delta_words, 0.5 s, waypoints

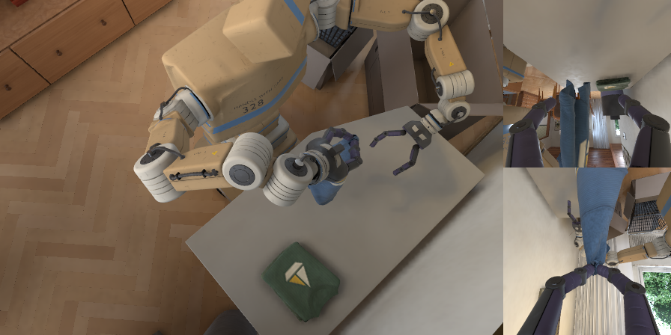R 208 670 241, 67 58 46, -57 1 82, 0, tips 0 4 144, 0 20 145. L 417 1033 329, -66 60 -45, 56 -1 -83, 97, tips 0 57 146, 0 -57 147. Base. Camera 1941, -1 96 28, 100 2 0

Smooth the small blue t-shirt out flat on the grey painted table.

Rt500517489i500471487 L left 2 down 7 away 5 tipaway 2 ccw 1 tipright 2 open 1t500500500i500500500 B500500500
